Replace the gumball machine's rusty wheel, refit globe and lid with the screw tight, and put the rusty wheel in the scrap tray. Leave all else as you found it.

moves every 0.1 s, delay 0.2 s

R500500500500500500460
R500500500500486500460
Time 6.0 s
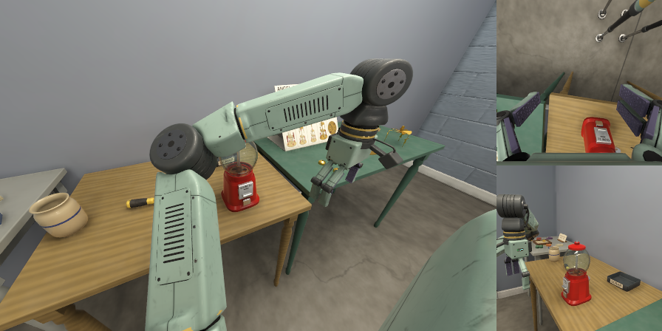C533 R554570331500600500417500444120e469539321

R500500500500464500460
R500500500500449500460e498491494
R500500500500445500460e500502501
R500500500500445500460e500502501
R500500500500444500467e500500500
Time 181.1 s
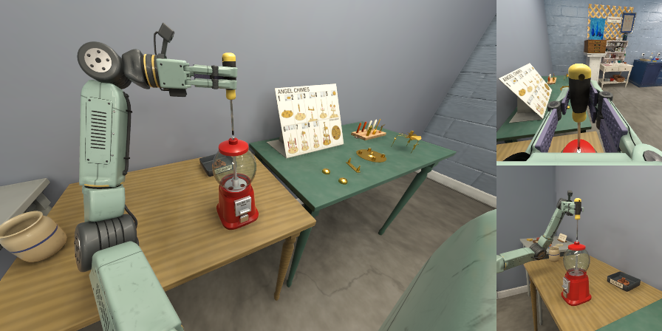C533 R486510366595510531531500405031e422582304

R500500499500480500500
R500500498500481500500
R500500498500480500500
R501500499500480500500
R501500499500480500500
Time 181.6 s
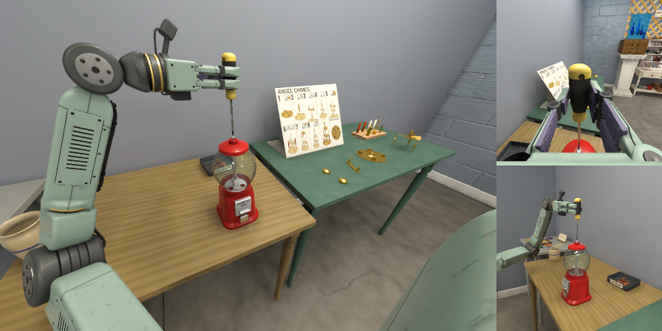C533 R487510365577509563563500423031e413582291

R501500499500480500500e490481477
R500500499500480500500
R501500499500480500500
R501500499500480500500
R501500499500480500500
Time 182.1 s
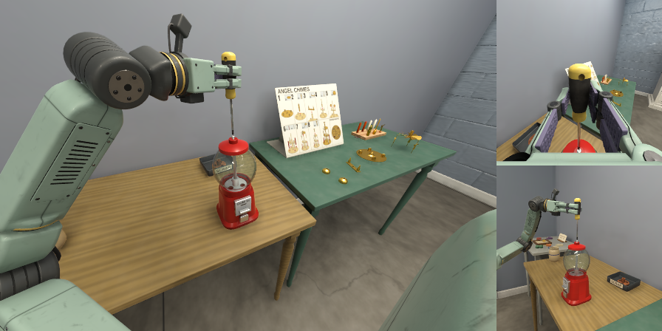C533 R487509365549509587587500451031e407572278

R501500500500480499500
R501500500500480500500
R501500499500483500500
R501501499500487500500
R500501500500493499500
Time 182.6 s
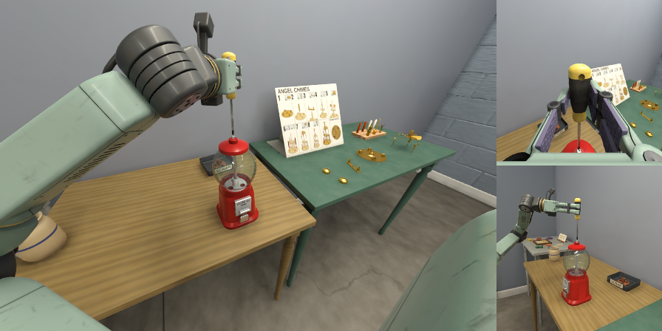C533 R487509364515509598599500485031e409554271

hold
hold
hold
R501504500500496501500
R501507500499494501500
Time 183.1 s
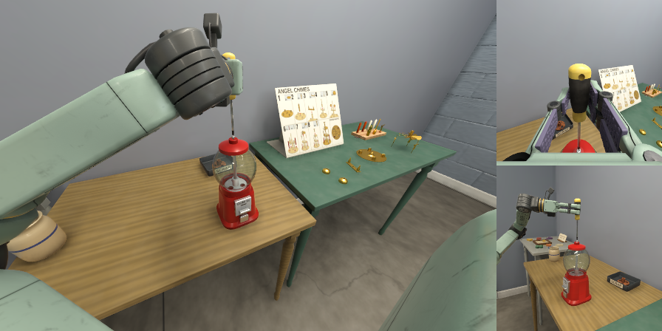C533 R488510364506509599600499494031e411547271

R501506500499502500500
R499503500499513500500
R498503501499519499500
R498503501499520500500
R499503501500520500500
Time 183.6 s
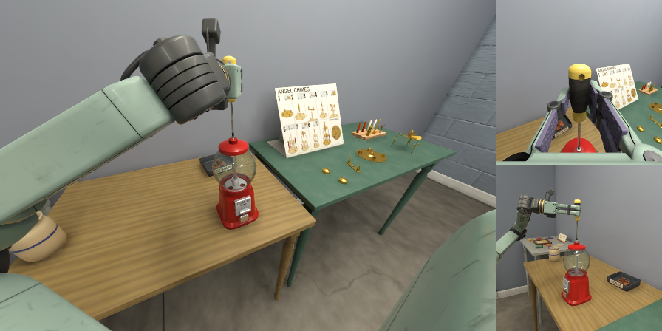C533 R488511364513509599599500487031e410550271

R499503501500520500500
R499503501500520500500
R500503501500520500500
R500503501500520500500
R500503502499520500500
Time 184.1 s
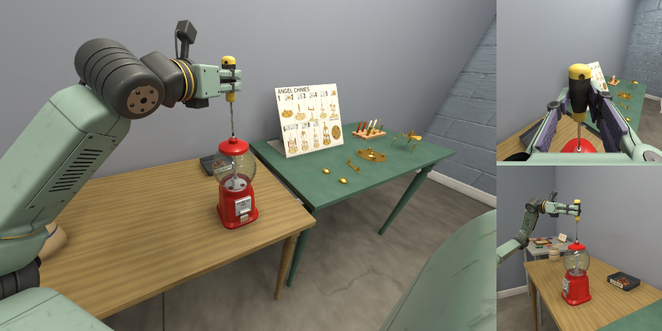C533 R487511364547509588588500453031e406568273

R499503502499521500500
R499503502500520500500
R500503501500520500500
R500503501500520500500
R500503502500520500500
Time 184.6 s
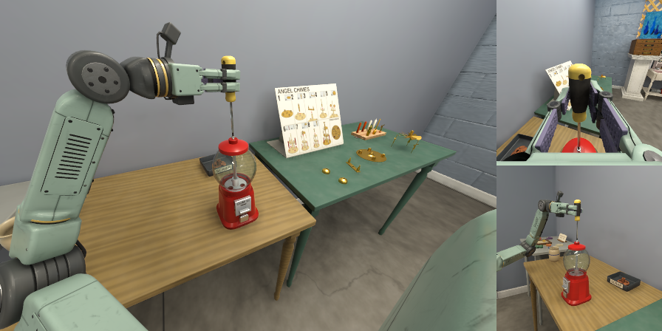C533 R486511365575509566566500425031e409580284

R500503502500520500500
R500503502500520500500
R500503502500520500500
R500503502500520500500
R500503502500520500500
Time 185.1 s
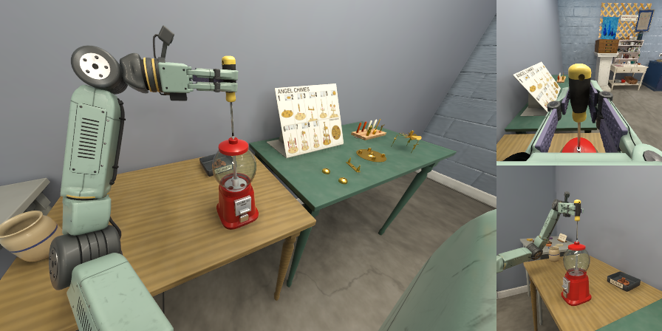C533 R486511365593509535535500406031e417583297

R500503502500520499500
R500503502500520499500
R500503502500519500500
R501503502500518500500
R500503502500511500500
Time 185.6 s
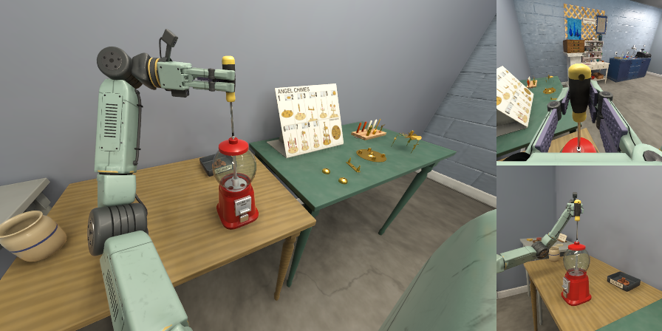C533 R486511366600509500500500400031e427578309

R500503501
R500503501500501499500
hold
R501502501499500500500
R501499501499496500500
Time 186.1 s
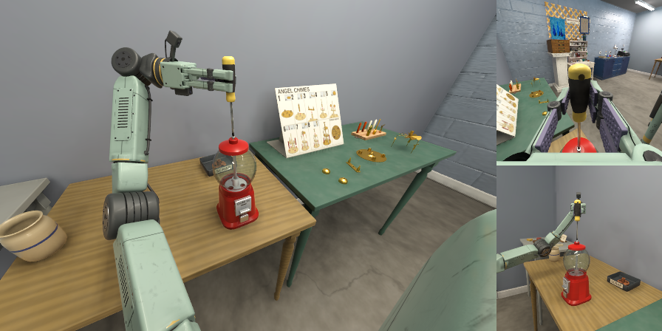C533 R486511366599509487487500401031e434573314

R500496500500492500500
R500494499500487499500
R500496499500482500500e481517484
R499499499500480500500e478518480
R499499499500480500500
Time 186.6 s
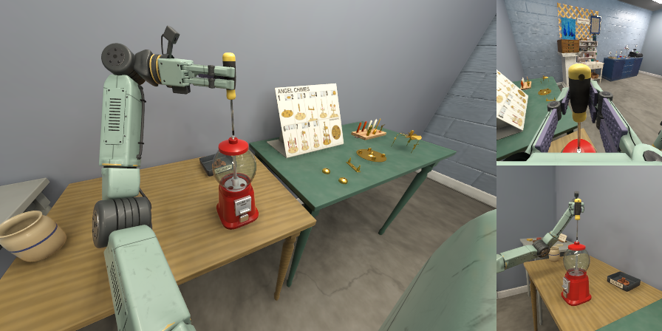C533 R487510366600509501501500400031e430574311

R499499498500480500500
R500500499500480500500
R500501499501480499500
R500500499501480499500
R500500499500480500500
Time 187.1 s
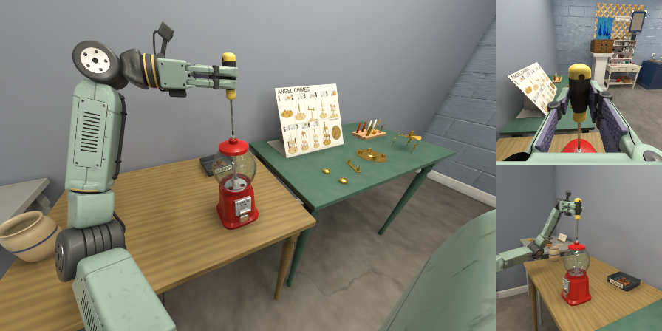C533 R486510366592510537538500407031e419581299

R500499498500480500500
R501500498500480500500
R501500499500480500500e487485473
R501500499500480500500
R500500499500480500500
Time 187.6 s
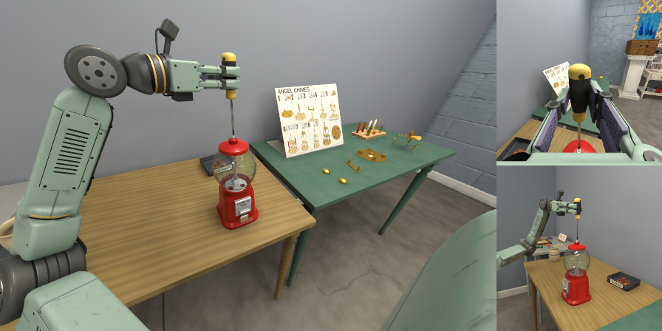C533 R487510365572509569569500427031e409579285

R500500499500479500500
R501500499499479500500
R501500499499480500500
R501500499500480500500
R501500500500480500500
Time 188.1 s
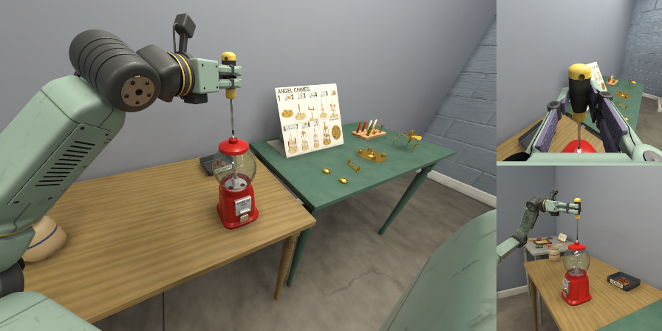C533 R487509365542509590591500458031e405564270

R501500500500481500500
R501501499500483500500
R500501499500487499500
R500500500500493499500
hold
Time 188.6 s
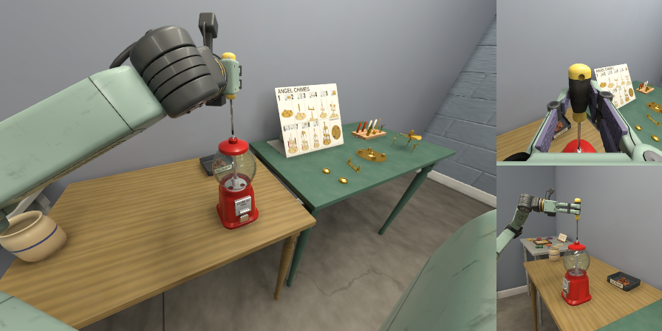C533 R488510364510509599599500490031e410545264

R500500500
hold
R500501500
R500504500
R500507500499501501500
R500506501499508501500
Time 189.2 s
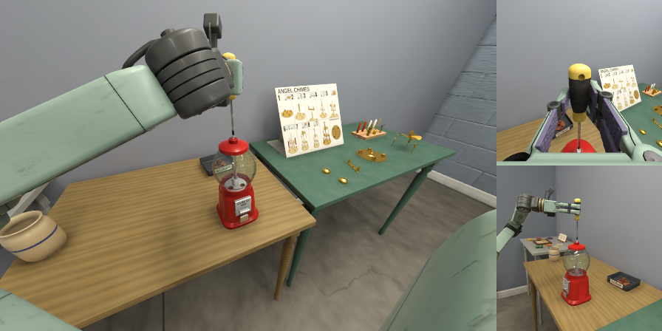C533 R488510364506509599600500494031e412542264

R499503501499516500500
R498503501499520500500
R499503501500521500500
R499503501500521500500
R499503501500521500500
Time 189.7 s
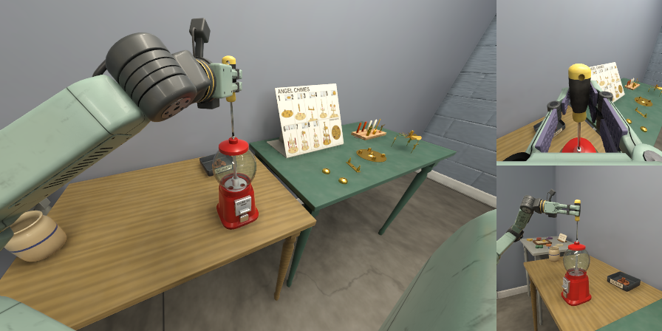C533 R487511364528509596596500472031e407553264

R499503502500521500500
R499503502500521500500e503536527
R500503502499521500500
R500503502500521500500
R500503502500521500500
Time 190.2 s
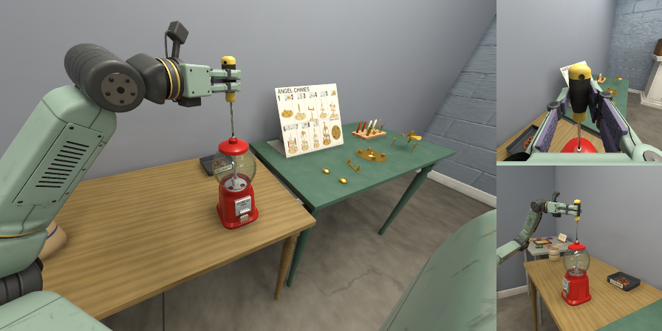C533 R487511365561509579579500439031e405571273

R500503502500521500500
R500503502500521500500
R500503502500521500500
R500503502500521500500
R500503502500521500500
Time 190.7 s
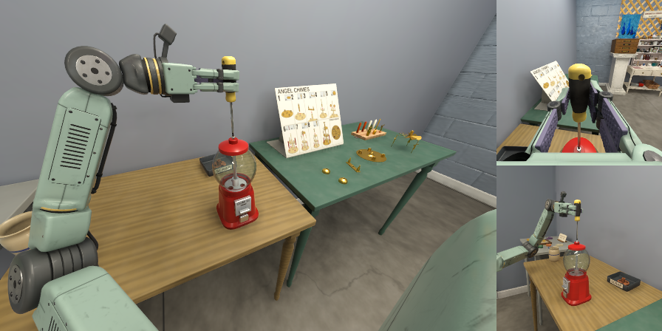C533 R486511365586509551551500414031e411581288

R500503502500521500500
R501503502500521500500
R501503502500520500500
R501503502500520500500
R501503502500521500500
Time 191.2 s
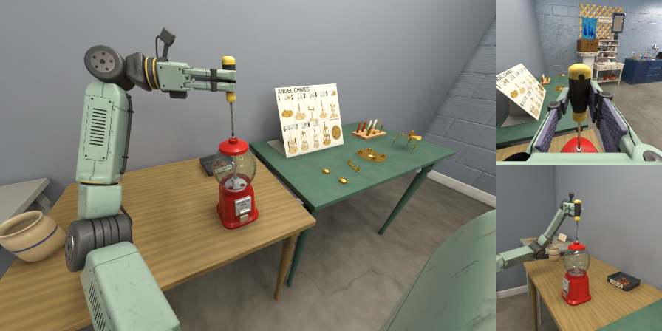C533 R486511366598510516516500401031e421580303

R501503502500519499500
R501499501500509499500
R500496501500496500500
R500494499500487500500
R500496498500482500500
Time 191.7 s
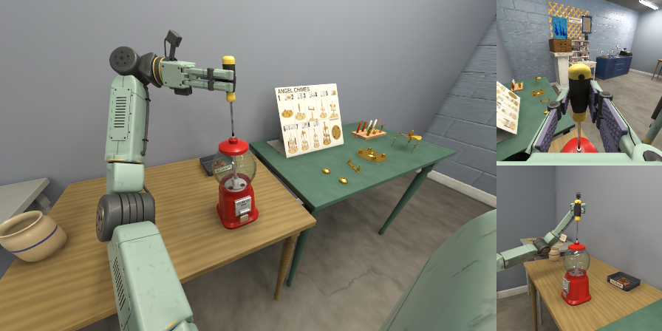C533 R486511366599510490490500401031e432572312

R500499499500480499500
R499500499500480499500
R499500499500480500500
R500500499500479500500
R500500498500480500500e481505474
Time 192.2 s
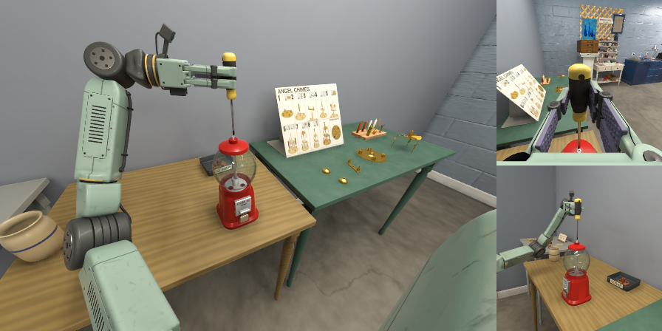C533 R486510366597509523523500403031e421578302

R500500499500480500500
R500500499500480500500
R500500498500480500500
R500499498500480500500
R501500499500480500500
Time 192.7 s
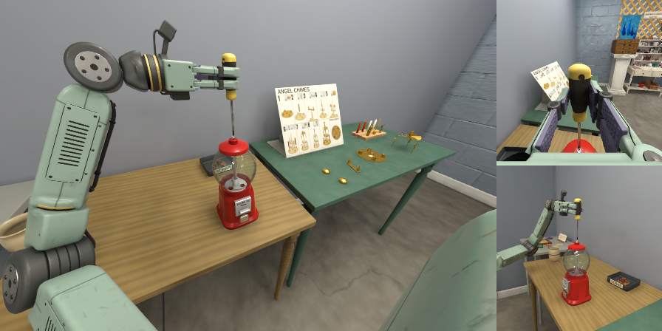C533 R487510365582509557557500418031e411579288

R501500499500481500500e491476470
R501500499500481500500
R500500499500480500500
R501500499500480500500
R501500499500479500500e504462476
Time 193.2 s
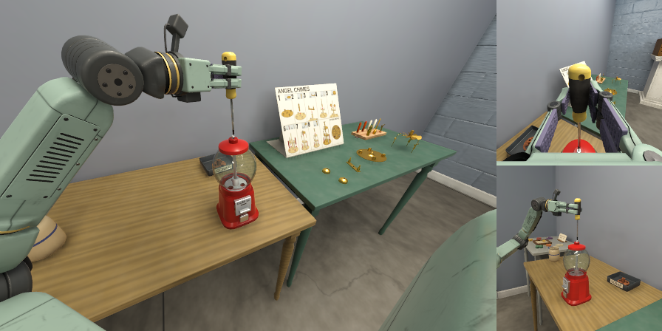C533 R487509365556509583583500444031e405567271

R501500500500480500500
R501500500500480500500
R501500500499480499500e514468500
R501500499500483499500e512480512
R500501500500487500500e509490518
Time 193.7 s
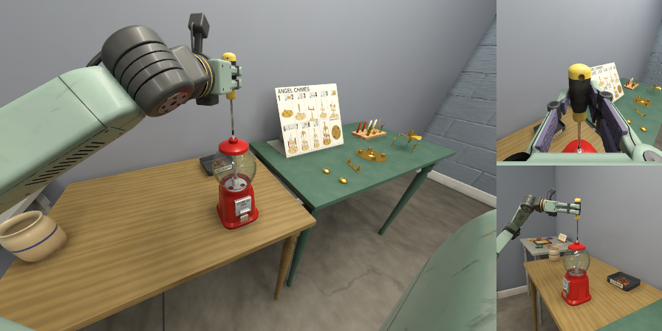C533 R488510365522509597598501478031e408548259

R500501500500493500500
R500500500500497500500
hold
hold
R500504500
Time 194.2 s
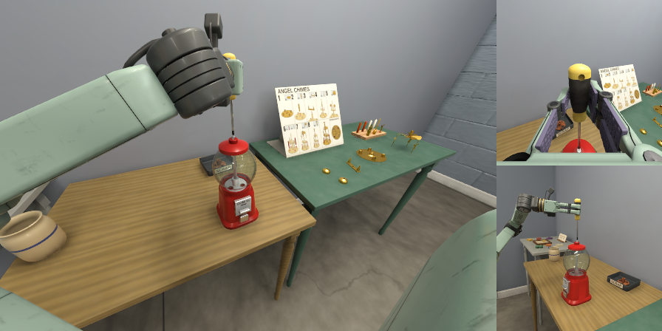C533 R488510364506509599600500494031e412542264

R500507500499502500500
R500506500499509500500
R499503501500516500500
R499503501499520500500
R499503501499521500500
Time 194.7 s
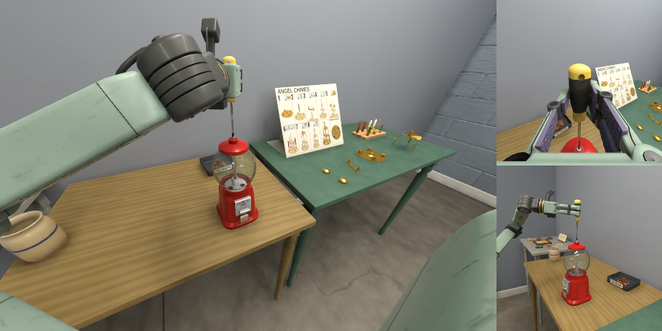C533 R488511364514510599599501486031e410545264

R499503501500521500500
R499503501500521500500
R499503502500521500500
R499503502500521500500
R499503502500520500500e507531530
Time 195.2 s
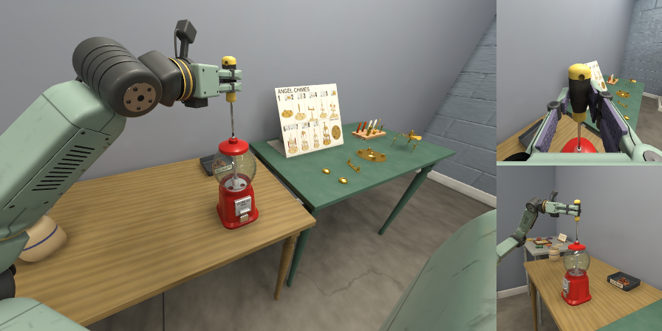C533 R487511365549510587587500451031e405564268

R500503502500520500500
R500503502500521500500
R500503502500521500500
R500503502500521500500
R500503502500521500500
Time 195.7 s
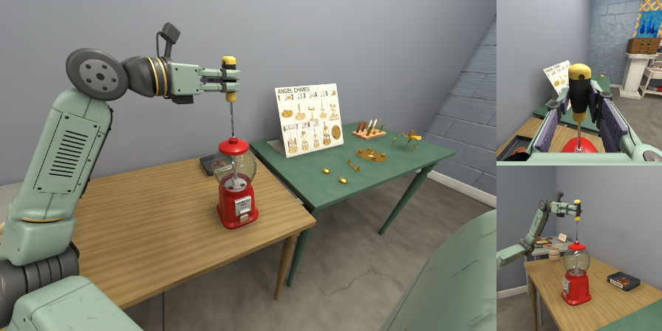C533 R486511365577510563563500423031e408578282

R500503502500521500500
R500503502500521500500
R501503502500521500500
R501503502500520500500
R501503502500520500500
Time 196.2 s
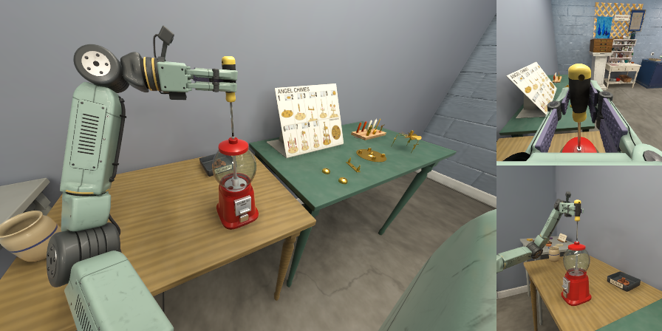C533 R486511365595510530530500405031e417581297

R500503502500520499500
R501503502500521499500
R501502502500519500500
R502499501500508500500
R501495501500496500500
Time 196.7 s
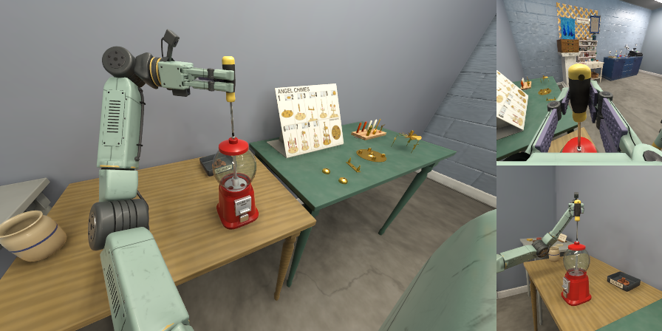C533 R486511366599510494493501400031e429575310

R500494499500487499500
R500496499500482499500
R499499499500480500500
R499500499500480500500
R500500499500480500500
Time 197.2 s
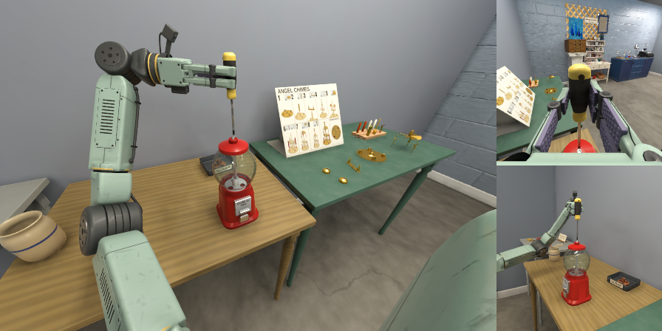C533 R487509366599510509509500400031e426575307

R500500499500480500500
R500500498500481500500
R500500498500480500500e483502475
R500500499500480500500
R500500499500480500500
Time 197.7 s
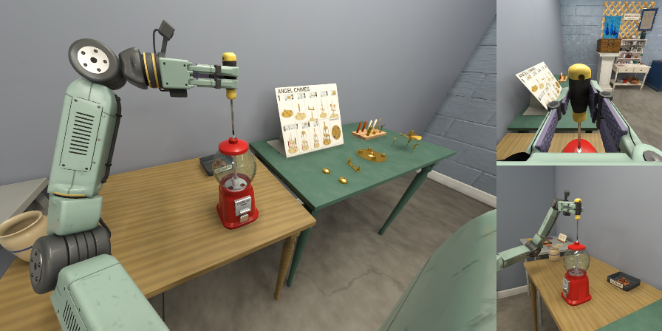C533 R487510365589510544544500410031e415579294

R500500499500480500500
R500499498500480500500
R501500499500480500500
R501501499500480500500
R501500499500480500500
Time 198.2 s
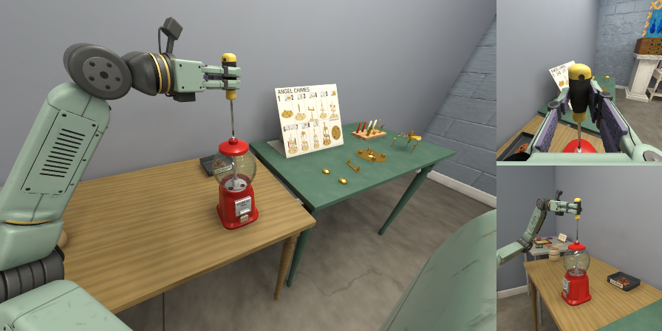C533 R487510365567510574574500433031e407574278

R500499499500480500500
R501500499500480500500
R501500499500480499500
R501500499500480499500
R501500500500480500500e514470501
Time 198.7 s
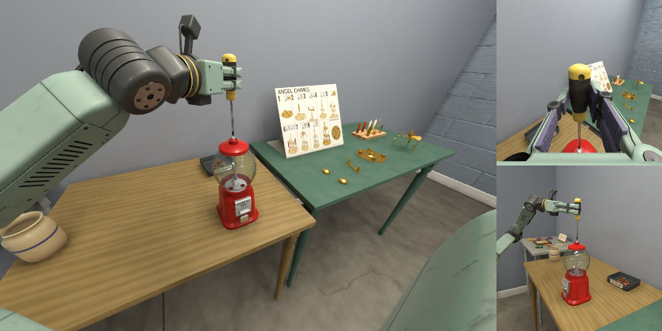C533 R487510365536510593593501464031e405556262

R501501500500483500500e512483514
R500501500500487499500e509491518
R500500500500492500500
R500500499500497500500
R500500500
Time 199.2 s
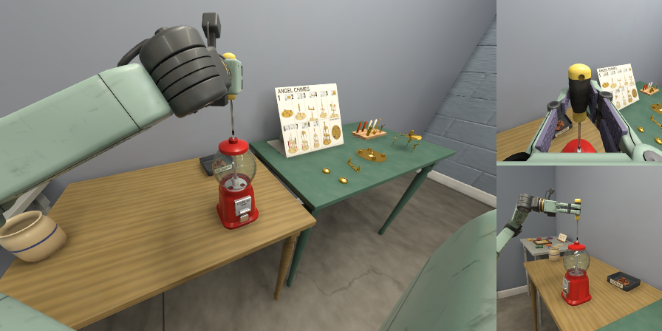C533 R488510364507509599600500493031e411542263

hold
hold
hold
R500504500
R500507500500502500500
R500506500499509501500
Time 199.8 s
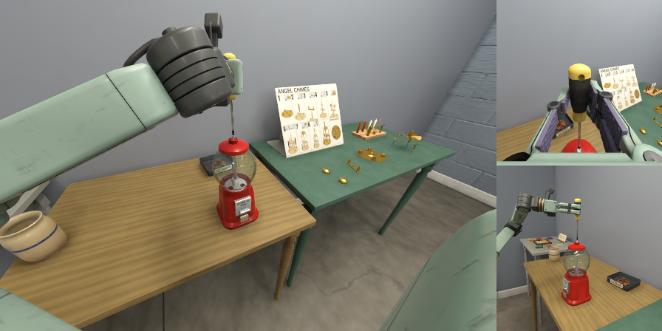C533 R488510364506509599600500494031e412541264

R499504501500516500500
R498503501499520500500
R498503501499520500500
R499503501500521500500
R499503501500521500500e495539516
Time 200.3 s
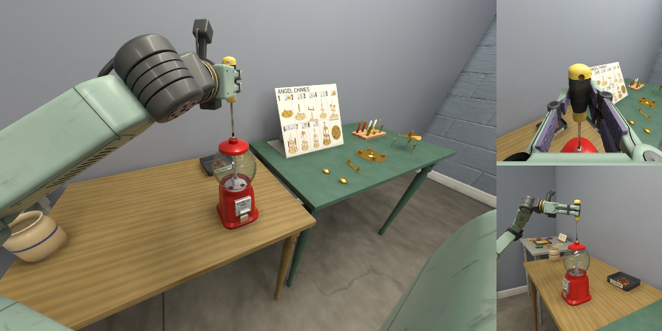C533 R487511364524510596597500475031e407553264

R499503502500521500500
R500503502500521500500
R500503502500521500500
R500503502500521500500
R500503502500521500500
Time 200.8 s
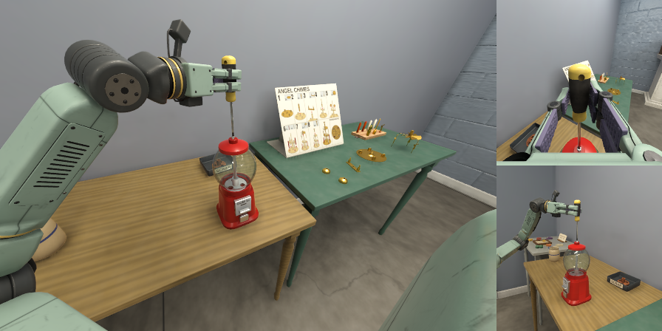C533 R487511365558510581581501442031e405571273

R500503502500521500500
R500503502500521500500
R500503502500521500500
R500503502500520500500
R500503503500521500500
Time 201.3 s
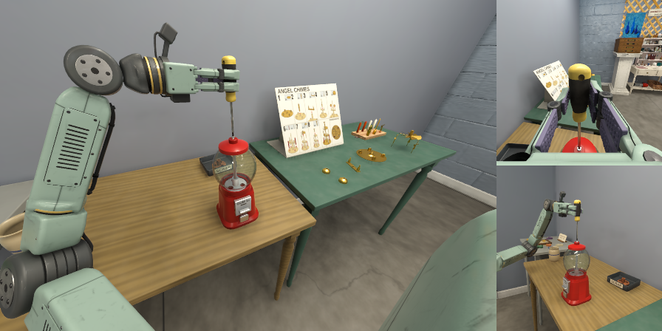C533 R486511365584510554554501416031e411580288

R500503502500521500500
R501503502500521500500
R501503502500521500500
R501503502500520500500
R501503502500520500500
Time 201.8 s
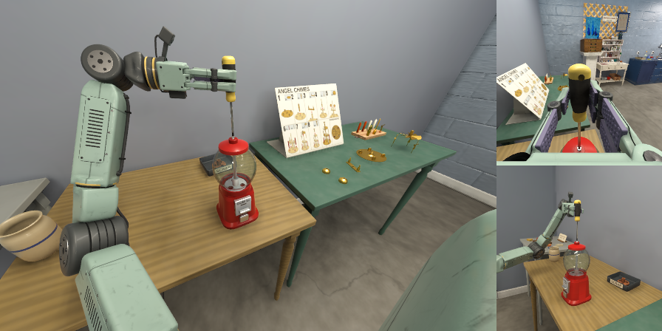C533 R486511366598510519519501402031e421579302

R501502502500518500500
R501499502500509500500
R501496501500497499500
R500494499500487499500
R500496498501482499500
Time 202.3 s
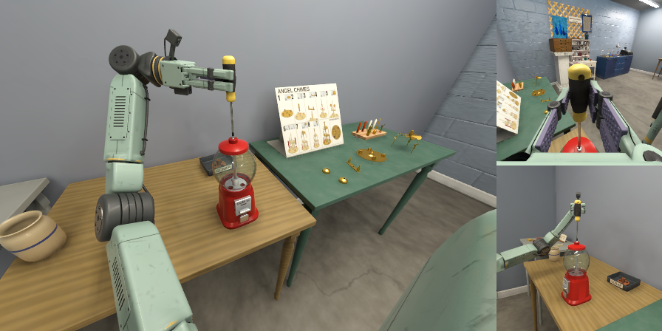C533 R486511366599511489489500401031e432571312

R499499499500480500500
R499500499500480500500
R500499499500480500500
R500500499500480500500e481510476
R500500499500480500500
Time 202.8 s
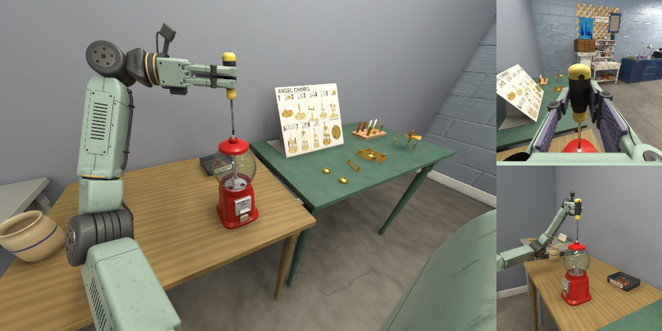C533 R487509366598510520520501402031e421577302

R500500499500479500500
R500499498500480500500
R500500498500480500500
R500500499500480500500
R500500499500480500500
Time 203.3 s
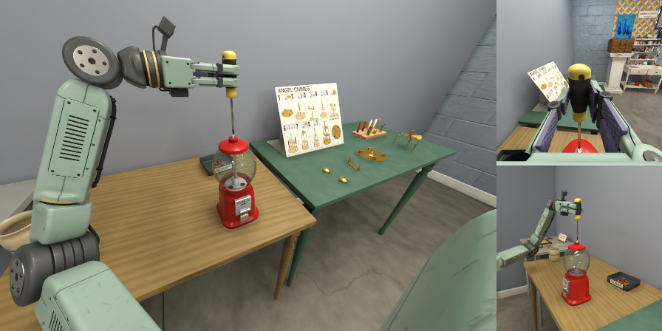C533 R487509365584510554554501416031e411578288

R501500499500480500500
R501500499500480500500e492472468
R501500499500480500500
R501500499500480499500
R501500499500480499500
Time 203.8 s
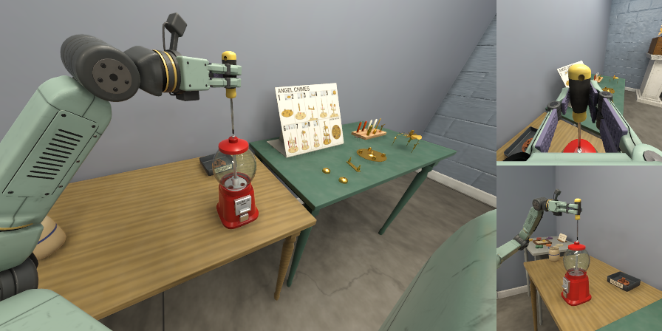C533 R487509365558510581581501441031e405567271

R501500499500479500500
R501500499499480500500
R501500500499481500500e513471502
R500501500500483500500e511483515
R500501500501487499500e509491518
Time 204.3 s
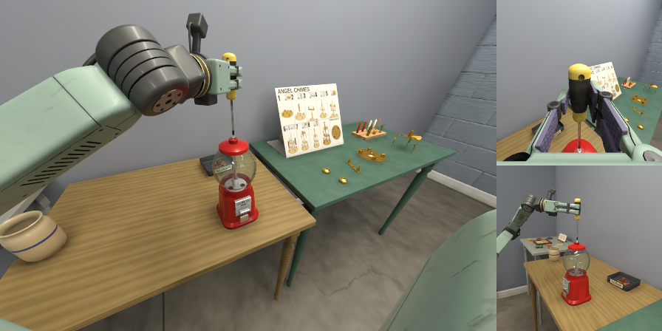C533 R488510364525510596597501475031e408547259

R500500499500493499500
R500500499500497500500e502499505
hold
hold
Re500503504
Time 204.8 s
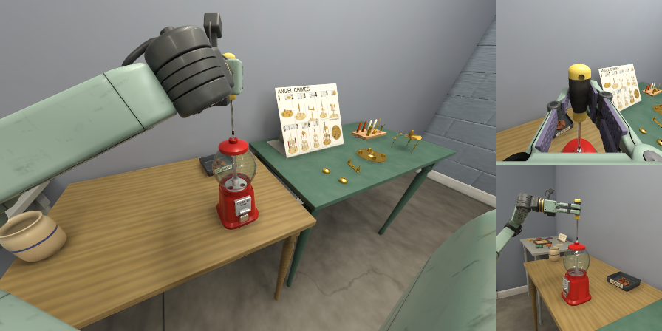C533 R488510364506509599600500494031e412542264

R500500499499500500500e499506507
R500503500e499505506
R499506500500502500500
R499506500500509501500
R499504501499516500500
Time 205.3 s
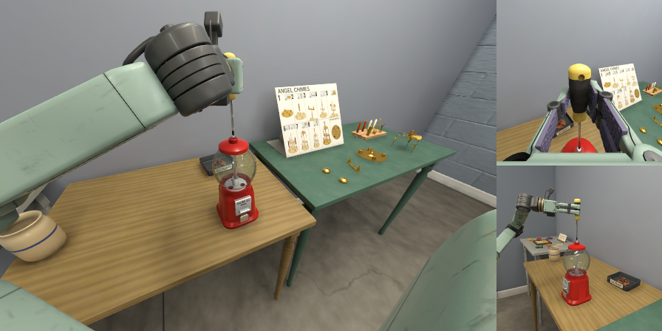C533 R488510364506510599600500494031e412543266

R499503501499520500500
R499502501499520500500
R499502501500521500500
R499502501500521500500
R499502501500521500500
